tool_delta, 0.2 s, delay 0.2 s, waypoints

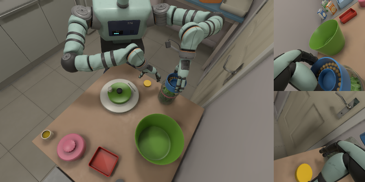R 116 630 462, -1 100 0, 99 1 -11, 81, tips 13 -10 103, 18 89 104, 3 90 105. L 218 512 361, 0 100 -1, 3 1 100, 81, tips 12 15 101, 18 -83 105, 4 -83 106. Base. Camera 687, 7 86 51, 100 -8 0

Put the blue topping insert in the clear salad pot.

R500500518500500500500i500500500 L501506507500501508491t500490502i499515502m500507500 B500500500
